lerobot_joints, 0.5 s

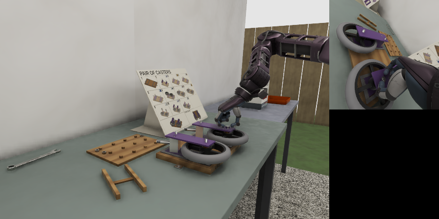R joints 107 42 -130 131 38 -54 91, 435 -86 76, -1 -1 -100, 94 34 -1, 11, tips 15 23 90, 15 56 92, 6 37 58, -9 33 51, -18 33 47. Torso joints 641. Base. Camera 371 726 307, 34 -92 -21, -94 -35 1
{"j1.pos": 107.2, "j2.pos": 41.7, "j3.pos": -129.6, "j4.pos": 131.0, "j5.pos": 38.4, "j6.pos": -53.8, "j7.pos": 90.9, "grip.pos": 14, "thumb_x.pos": 14.8, "thumb_y.pos": 22.7, "thumb_z.pos": 90.1, "index_x.pos": 15.0, "index_y.pos": 56.1, "index_z.pos": 91.9, "middle_x.pos": 5.6, "middle_y.pos": 37.2, "middle_z.pos": 58.1, "ring_x.pos": -8.5, "ring_y.pos": 33.3, "ring_z.pos": 51.4, "little_x.pos": -18.0, "little_y.pos": 33.0, "little_z.pos": 46.7, "t1.pos": 641.2, "forward.pos": 0.0, "left.pos": 0.0, "turn_left.pos": 0.0}

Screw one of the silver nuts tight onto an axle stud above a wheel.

{"j1.pos": 107.1, "j2.pos": 47.5, "j3.pos": -129.4, "j4.pos": 119.6, "j5.pos": 75.0, "j6.pos": -25.4, "j7.pos": 17.1, "grip.pos": 14, "thumb_x.pos": 14.8, "thumb_y.pos": 22.7, "thumb_z.pos": 90.0, "index_x.pos": 14.9, "index_y.pos": 56.0, "index_z.pos": 92.1, "middle_x.pos": 5.6, "middle_y.pos": 36.2, "middle_z.pos": 62.1, "ring_x.pos": -8.5, "ring_y.pos": 33.3, "ring_z.pos": 54.4, "little_x.pos": -18.0, "little_y.pos": 33.0, "little_z.pos": 47.7, "t1.pos": 642.0, "forward.pos": 0.0, "left.pos": -0.1, "turn_left.pos": 0.0}
